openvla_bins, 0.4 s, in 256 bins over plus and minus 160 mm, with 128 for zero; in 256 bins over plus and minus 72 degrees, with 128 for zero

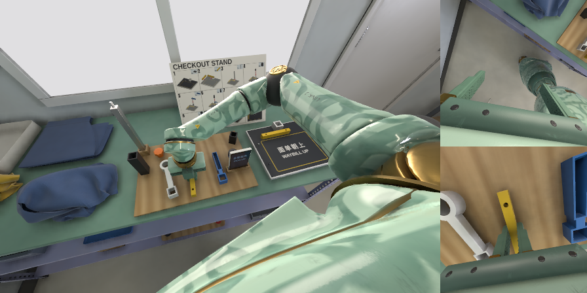R -105 114 547, -1 61 79, 98 -15 13, 15. L -410 190 85, 0 61 79, 86 -40 31, 110. Base. Head -30 52. Camera 529, 0 -61 -79

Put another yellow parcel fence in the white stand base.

128 126 125 128 128 128 0 128 128 128 128 128 128 255 128 128 128 128 128
